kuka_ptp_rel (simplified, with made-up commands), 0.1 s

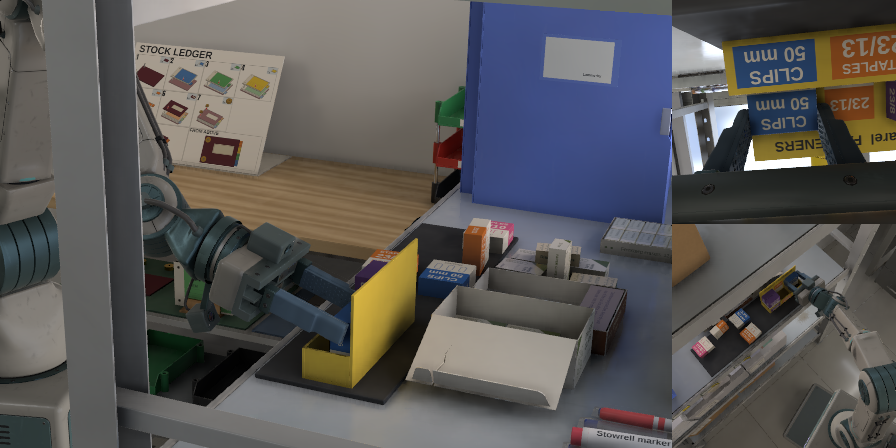R joints 34 13 -12 120 -55 -37 42, 549 -340 65, 91 -26 -32, 27 96 1, 52. Torso joints 553. Base. Camera 663 -1321 498, -12 94 -33, 99 13 2

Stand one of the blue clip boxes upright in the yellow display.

GRIP(66.1)
